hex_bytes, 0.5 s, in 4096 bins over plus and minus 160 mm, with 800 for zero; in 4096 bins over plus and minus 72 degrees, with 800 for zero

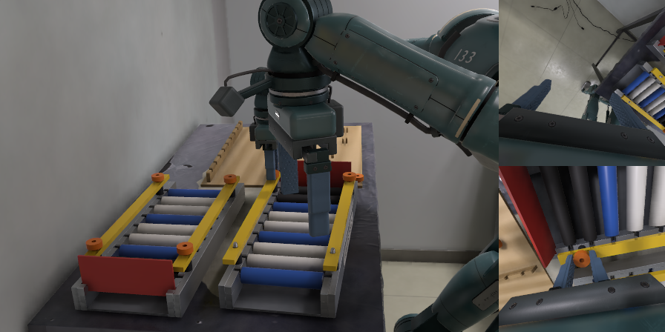R 23 492 1289, 0 100 1, -22 0 -97, 28. L 44 280 630, 1 100 0, -19 0 98, 110. Base. Camera 590, -2 35 94, 100 6 0

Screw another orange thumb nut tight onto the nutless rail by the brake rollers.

8007FF8007F480AEA1D56800800800800800800000800800800
